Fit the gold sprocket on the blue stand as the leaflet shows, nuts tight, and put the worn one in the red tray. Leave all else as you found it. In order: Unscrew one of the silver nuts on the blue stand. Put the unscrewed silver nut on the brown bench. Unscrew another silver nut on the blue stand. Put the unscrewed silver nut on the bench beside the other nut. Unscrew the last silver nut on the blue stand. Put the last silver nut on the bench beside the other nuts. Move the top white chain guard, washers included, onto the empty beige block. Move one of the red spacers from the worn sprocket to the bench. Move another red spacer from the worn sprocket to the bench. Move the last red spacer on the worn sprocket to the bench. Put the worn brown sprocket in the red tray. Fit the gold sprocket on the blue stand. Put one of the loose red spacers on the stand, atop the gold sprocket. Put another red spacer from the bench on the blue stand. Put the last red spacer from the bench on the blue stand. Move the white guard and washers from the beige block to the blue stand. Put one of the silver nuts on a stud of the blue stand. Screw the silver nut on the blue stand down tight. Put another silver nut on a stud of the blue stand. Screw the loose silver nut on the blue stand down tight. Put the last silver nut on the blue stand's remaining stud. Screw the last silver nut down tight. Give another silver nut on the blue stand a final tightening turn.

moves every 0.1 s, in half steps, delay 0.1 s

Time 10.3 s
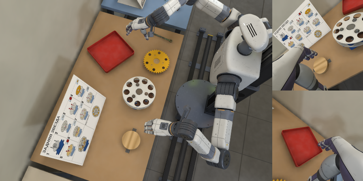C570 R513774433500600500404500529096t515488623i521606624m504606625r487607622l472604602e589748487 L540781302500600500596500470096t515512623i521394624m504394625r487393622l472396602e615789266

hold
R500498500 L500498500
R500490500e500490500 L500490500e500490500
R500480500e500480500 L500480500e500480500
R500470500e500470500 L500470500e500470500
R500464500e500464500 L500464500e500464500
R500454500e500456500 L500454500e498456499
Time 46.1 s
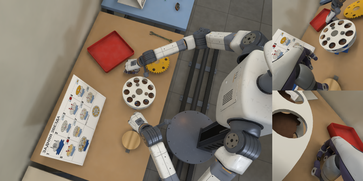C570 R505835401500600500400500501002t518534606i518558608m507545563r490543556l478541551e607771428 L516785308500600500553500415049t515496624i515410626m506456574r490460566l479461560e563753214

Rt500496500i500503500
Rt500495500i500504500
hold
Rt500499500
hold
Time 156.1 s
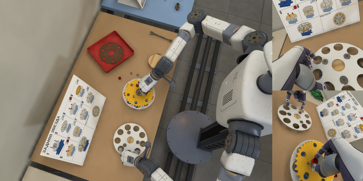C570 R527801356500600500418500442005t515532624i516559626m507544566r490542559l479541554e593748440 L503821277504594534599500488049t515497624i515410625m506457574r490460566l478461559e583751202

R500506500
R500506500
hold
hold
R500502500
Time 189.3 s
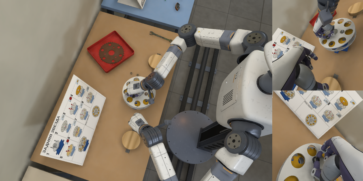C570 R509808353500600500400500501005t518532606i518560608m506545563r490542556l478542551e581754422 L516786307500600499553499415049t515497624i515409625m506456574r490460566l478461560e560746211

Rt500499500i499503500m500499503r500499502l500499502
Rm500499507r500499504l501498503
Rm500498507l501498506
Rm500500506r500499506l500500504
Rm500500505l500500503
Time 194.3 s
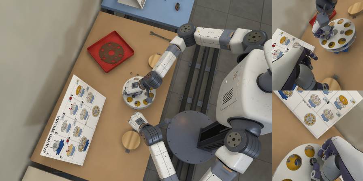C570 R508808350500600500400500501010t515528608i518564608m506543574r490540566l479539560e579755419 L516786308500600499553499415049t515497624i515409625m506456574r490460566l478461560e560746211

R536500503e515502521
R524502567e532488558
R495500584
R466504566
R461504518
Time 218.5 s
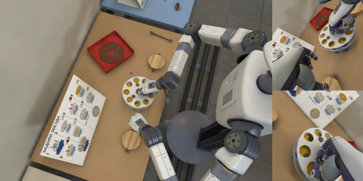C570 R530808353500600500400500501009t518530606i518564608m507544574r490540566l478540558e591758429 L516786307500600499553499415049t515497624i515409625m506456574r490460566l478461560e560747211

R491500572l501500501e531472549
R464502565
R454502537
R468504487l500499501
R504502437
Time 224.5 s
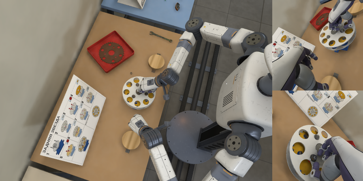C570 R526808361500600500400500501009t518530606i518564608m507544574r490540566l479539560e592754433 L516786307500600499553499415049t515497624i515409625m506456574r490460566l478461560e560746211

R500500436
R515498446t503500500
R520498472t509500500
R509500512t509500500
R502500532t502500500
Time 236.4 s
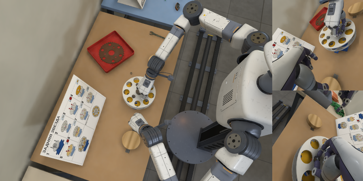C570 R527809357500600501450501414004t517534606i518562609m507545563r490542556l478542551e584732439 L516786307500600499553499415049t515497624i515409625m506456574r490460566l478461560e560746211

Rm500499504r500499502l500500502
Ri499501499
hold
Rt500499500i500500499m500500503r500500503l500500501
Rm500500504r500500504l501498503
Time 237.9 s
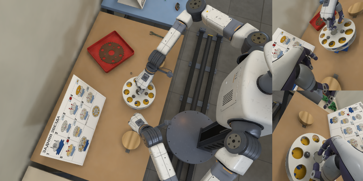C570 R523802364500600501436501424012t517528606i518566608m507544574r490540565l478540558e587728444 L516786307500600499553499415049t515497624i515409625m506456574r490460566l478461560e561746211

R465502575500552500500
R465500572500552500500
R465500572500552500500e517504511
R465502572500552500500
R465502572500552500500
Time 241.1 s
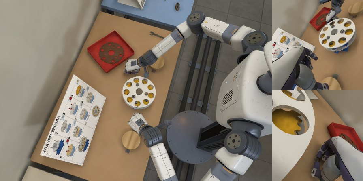C570 R505836402500600500400500501003t517532606i518558608m507544574r490540566l479539559e594749439 L516786307500600499553499415049t515497624i515409625m506456574r490460566l478461560e561746211

R500498500m500500497
Rt500504499i501496499m500500497r500500497l501501498
R499496502i501495498m500500497r500500497l501501498
R499494502t500504498m500500497l501501498
R500486500t500505498i500494498m500500497r500500497l500500498
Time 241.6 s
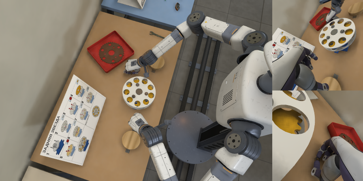C570 R506836402500600500400500501002t518534606i519558608m507544569r490540562l479540556e594749439 L516786307500600499553499415049t515497624i515409625m506456574r490460566l478461560e560746211

R500474500
R500458500m500500497r500501497l500500498
R500442500
R498420499m500500497l500501498e500454526
R498404499498500499500m500501498r499501499
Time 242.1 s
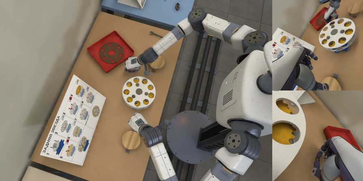C570 R506827402500600500400500501002t518534606i518557608m507544565r490541558l479541553e595746442 L516786307500600499553499415049t515497624i515409625m506456574r490460566l478461560e560746211

R501396494
R505402484498496499500
R513426461500482500500r500501499
R519452439501468498500e491470504
R522480422501456498500e482476496
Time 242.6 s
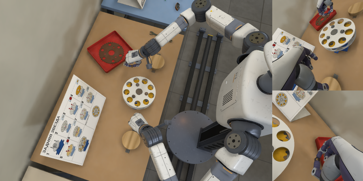C570 R507804398499600500400499496002t518534606i518557608m507545563r490542557l478542551e596734448 L516786307500600499553499415049t515497624i515409625m506456574r490460566l478461560e560746211

R522494415500450500500
R524504416498450499500
R523504420498452499500
R519504434500462500500
R514502455500472500500
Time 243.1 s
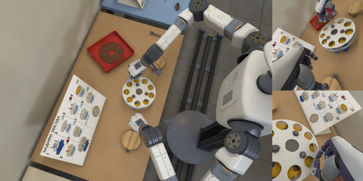C570 R513802375500600500412500453002t518534606i518557608m507545563r490542556l478542551e589731444 L516786307500600499553499415049t515497624i515409625m506456574r490460566l478461560e560746211

R509502475
hold
hold
hold
R497506501
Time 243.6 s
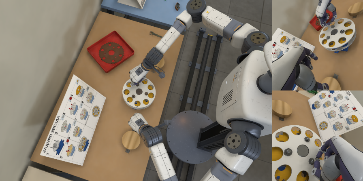C570 R515802371500600500416500445002t518534606i518557608m507545563r490542556l478542551e588731444 L516786307500600499553499415049t515497624i515409625m506456574r490460566l478461560e560746211

R497512501
R497516501
R497516501
R498514499
R500510500500498500500t500504498i502494496
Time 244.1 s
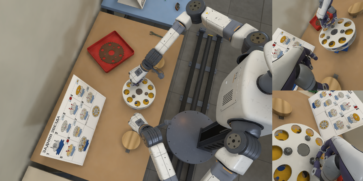C570 R514805371500600500416500445002t518534606i518557608m507545563r490542556l478542551e587732443 L516786307500600499553499415049t515497624i515409625m506456574r490460566l478461560e560746211

R500508500
R500508500
R500508500
R500508500500504500500
R502506501500522500500
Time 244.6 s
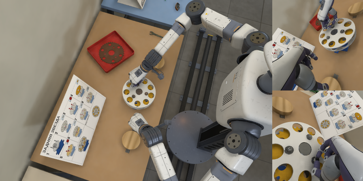C570 R514807371500600500417500445002t517534606i520557608m507545563r490542556l478542551e587733442 L516786307500600499553499415049t515497624i515409625m506456574r490460566l478461560e560746211

R502502501500542500500
R502502501500556500500e508534491
R501502503500558500500
R502502501500558500500
R502502501500552500500t500503499i500496498
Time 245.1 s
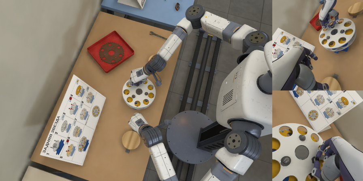C570 R514807371500600500402500481002t517534606i520557608m507545563r490542556l478542551e589740441 L516786307500600499553499415049t515497624i515409625m506456574r490460566l478461560e561746211

R500502500500534500500t500501499i500498499
Rt500499500i500501500
Rt500496500i500503500
Rt500494502i500505500
Rt500496501
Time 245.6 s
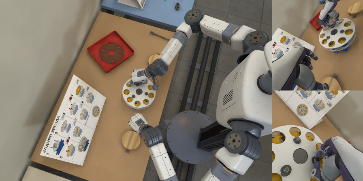C570 R514808371500600499400500501007t517530607i520560608m507545563r490542556l478542551e588744438 L516786307500600499553499415049t515497624i515409625m506456574r490460566l478461560e561746211

Rt500500499i499504500m500499504r500498502l500499502
Rm500499506r500498506l500499503
Ri499501500m500500506l501497504
R500500500500502500500i499500500m500500506l501499505
Rt500500501m500500505r500500502
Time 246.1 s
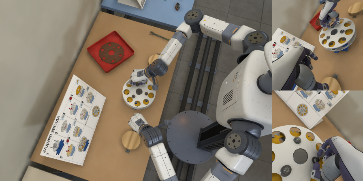C570 R514808371500600500400500501009t517530606i518564608m507544569r490540562l479539555e588744438 L516786307500600499553499415049t515497624i515409625m506456574r490460566l478461560e561746211

R500500500r500500502l500500503
Rm500500502r500500502
Rr500500502l500500502
R507500488r500500502
R523500467502498501500
R527500484e501500503
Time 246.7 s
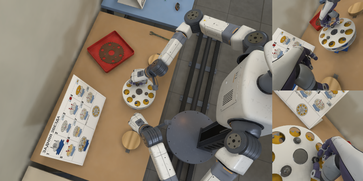C570 R515808370500600499400500502009t517530607i518564608m507544574r490540565l478539560e588745437 L516786307500600499553499415049t515497624i515409625m506456574r490460566l478461560e561746211

R516500543e525484532
R491500572
R463502567
R454502537
R465504492i498502501
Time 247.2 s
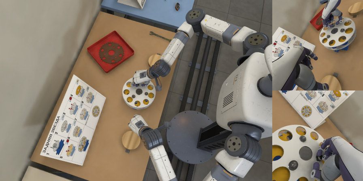C570 R516807369500600499400500497008t517530607i520562607m507544574r490540566l478539560e590744439 L516786305500600500553500415049t515497624i515409625m506456574r490460566l478461560e561746211

R504504437i499501500e466514460
R532498445500500500500t502501499
R536494492
R522500559
R495500584
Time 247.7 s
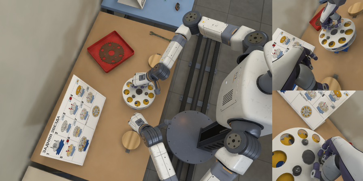C570 R517808366500600501400500500009t517530606i518564608m507544574r490540566l478539560e587745436 L516786306500600500553500415049t515497624i515409625m506456574r490460566l478461560e560746211

R465504568
R452504539i499501501
R460502492i498506503e466502467
R493504465i497506502e471506468
R526504457i499501500
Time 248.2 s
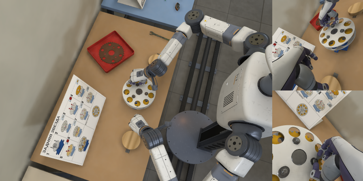C570 R513808370500600501400500500010t517529607i518564608m507544574r490540566l478539560e586744435 L516786308500600499553499415049t515497624i515409625m506456574r490460566l478461560e560746211

R537502502
R524498557
R496498578
R466504566
R463504503i500496499e476494483
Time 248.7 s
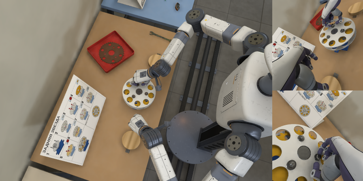C570 R516808376500600501400500500009t518530606i518566608m507544574r490540566l478539560e591743441 L516786306500600500553500415049t515497624i515409625m506456574r490460566l478461560e561746211

R476500436e455508455
R506498414e465516457
R534498441e493514484
R536498503
R522502570
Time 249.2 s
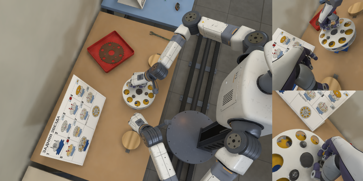C570 R516808365500600501400500500009t517530606i518564608m507544574r490540566l478539560e587745436 L516786306500600500553500415049t515497624i515409625m506456574r490460566l478461560e561746211

R493502583
R467506564i499499500
R456506536
R473506476e464504466
R503502434
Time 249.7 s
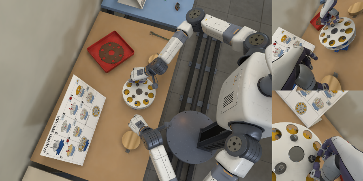C570 R513808374500600501400500500008t518530606i518564608m507544574r490540566l478539560e589743439 L516786306500600500553500415049t515497624i515409625m506456574r490460566l478461560e561746211

R532496445
R536496492
R522500559
R493502583
R465504568e507482516
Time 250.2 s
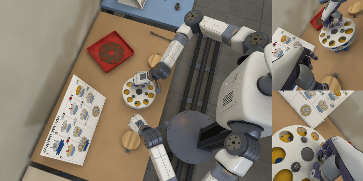C570 R518808368500600500400500499009t518530606i518564608m507544574r490540566l478539560e589745438 L516786306500600500553500415049t515497624i515409625m506456574r490460566l478461560e561746211

R455504538i498499499e482488491
R477502453e462506462
R505500423
R533498443t501500500
R535496496
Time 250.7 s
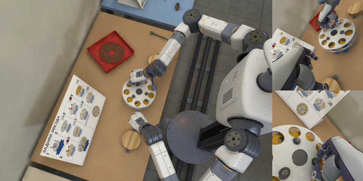C570 R514809369500600500400500501010t515529607i518564608m507544574r490540566l479539560e586744435 L516786308500600499553499415049t515497624i515409625m506456574r490460566l478461560e560746211

R524502564
R494500586
R466504566e507480516
R458506533e482488491
R476502443e456510457
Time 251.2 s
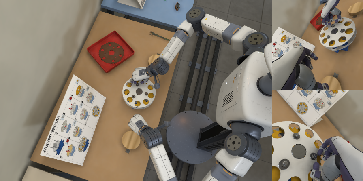C570 R515808376500600501400500500010t518530606i518565608m507544574r490540566l479539560e591742441 L516786306500600500553500415049t515497624i515409625m506456574r490460566l478461560e561746211

R505502420
R530498443
R535496500
R523502566
R495502580
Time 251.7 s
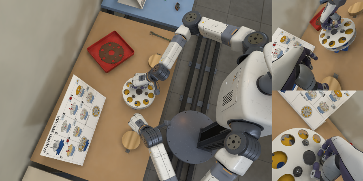C570 R518808368500600501400500501009t518530606i518564608m507544574r490540566l479539560e589744438 L516786306500600500553500415049t515497624i515409625m506456574r490460566l478461560e561747211

R467504562e505480515
R462506519
R475500445
R504500425
R532496449
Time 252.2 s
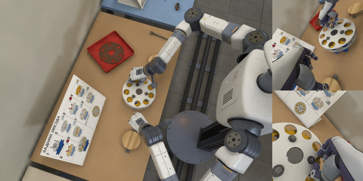C570 R512809373500600501400500501009t516529607i518564608m507544574r490540566l479539560e587743437 L516786308500600499553499415049t515497624i515409625m506456574r490460566l478461560e560746211

R535498500
R522502559e536482544
R495500570
R466502559
R461504521
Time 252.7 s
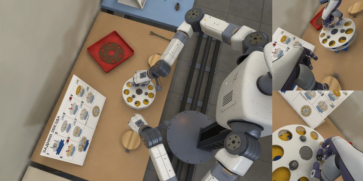C570 R517808371499600500400499499011t518530606i519568609m507544574r490540566l479539560e589743439 L516786306500600500553500415049t515497624i515409625m506456574r490460566l478461560e561746211

R477500450
R499500433
R514498450
R515498483t506502499
R509500524e513490520
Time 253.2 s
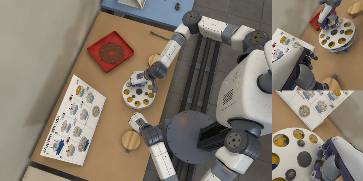C570 R514808367500600500400500500009t517529607i518564608m507544574r490540566l479539560e585745435 L516786307500600499553499415049t515497624i515409625m506456574r490460566l478461560e560746211

R503500537t500501500e514486523
R501500524t499500500
hold
hold
hold
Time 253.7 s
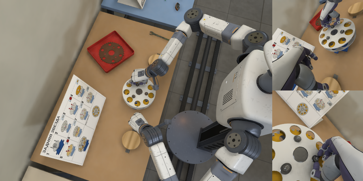C570 R515808372500600500400500501008t517530606i518564608m507544574r490540566l479539560e588743438 L516786307500600499553499415049t515497624i515409625m506456574r490460566l478461560e560747211

hold
hold
hold
hold
R500500500
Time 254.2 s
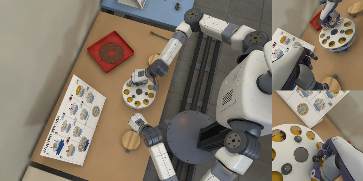C570 R515808372500600500400500501009t517530606i518564608m507544574r490540566l479539560e588743438 L516786307500600499553499415049t515497624i515409625m506456574r490460566l478461560e560747211

hold
hold
hold
R511500479
R519500465
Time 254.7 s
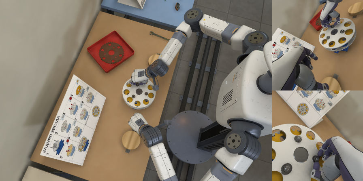C570 R515808371500600501400500501009t517530606i518564608m507544574r490540566l479539560e588744438 L516786307500600499553499415049t515497624i515409625m506456574r490460566l478461560e560747211

R517500506498500499500
R502498562
R478500566
R460504553e495484504
R470500477e469500471
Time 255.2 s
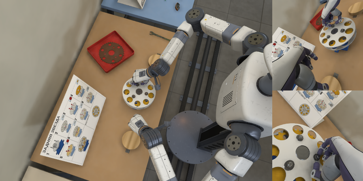C570 R516808374501600501400501500009t517530606i518566608m507544574r490540566l479539560e590743440 L516786306500600500553500415049t515497624i515409625m506456574r490460566l478461560e561746211

R489500430e460514454
R518498433e482518472
R537496464499500502500t506501499e506508501
R529502532e529492532
R510502575t501500500
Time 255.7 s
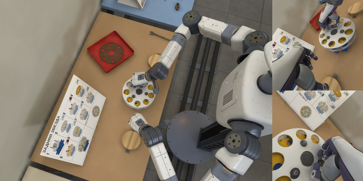C570 R516808366500600500400500501009t517530607i518564608m507544574r490540566l479539560e586744436 L516786307500600499553499415049t515497624i515409625m506456574r490460566l478461560e560746211

R480500563
R464504539
R469500467
R488500429
R518500441
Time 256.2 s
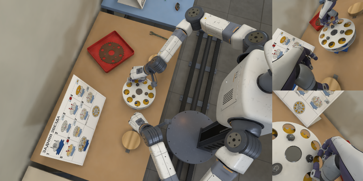C570 R513808374500600499400500501009t518530606i518564608m507544574r490540566l479539560e588742438 L516786308500600499553499415049t515497624i515409625m506456574r490460566l478461560e560746211

R536498468t507501499e504506500
R528502531e526490530
R510500567e535480543
R492500559
R486502527
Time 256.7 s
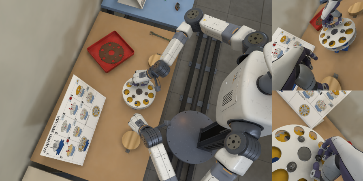C570 R517808374500600500400500501010t518530606i518565608m507544574r490540566l479539560e591742441 L516786307500600500553499415049t515497624i515409625m506456574r490460566l478461560e561746211

R483498485
R492500464
R497500470
hold
R502500501
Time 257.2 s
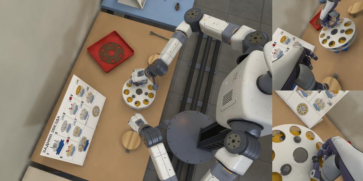C570 R515808371500600500400500501009t518530606i518564608m507544574r490540566l479539560e588743438 L516786307500600499553499415049t515497624i515409625m506456574r490460566l478461560e560746211

hold
hold
hold
hold
R499500497
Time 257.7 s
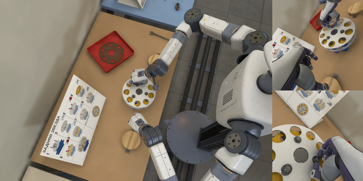C570 R515808371500600500400500501009t518530606i518564608m507544574r490540566l479539560e588743438 L516786307500600499553499415049t515497624i515409625m506456574r490460566l478461560e560746211

hold
R498500499
hold
hold
hold
R500502500500456500500
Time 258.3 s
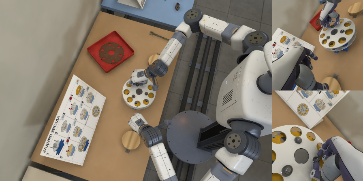C570 R514808371500600500400500501009t518530606i518564608m507544574r490540566l479539560e587743437 L516786307500600499553499415049t515497624i515409625m506456574r490460566l478461560e560746211

R501504498500414500500e502440532
R499500502500410500500
R497498501499426502500e481430512
R498500499497436501500
R497500501498440499500
